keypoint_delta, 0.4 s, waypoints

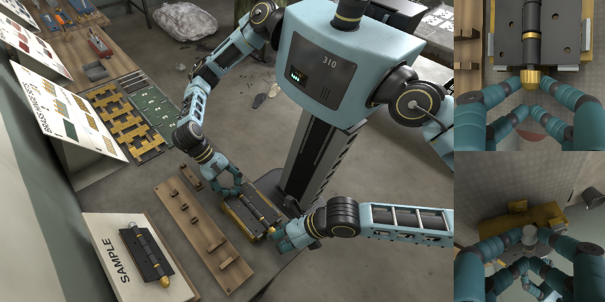R 26 685 389, 60 72 -35, 74 -33 58, 15, tips 18 -15 130, 19 15 130, -19 5 126, -19 -5 126. L 145 705 242, -48 87 8, 73 34 59, 16, tips 19 17 131, 19 -15 131, -19 -8 128, -19 7 128. Base. Camera 1565, 1 79 62, 100 -1 0

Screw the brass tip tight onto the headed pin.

R494504495521492516499499499t500522489i500467479m500480487r500521487 L511503509480494488476481486t500501500i500499500m500499500r500501500 B500500500
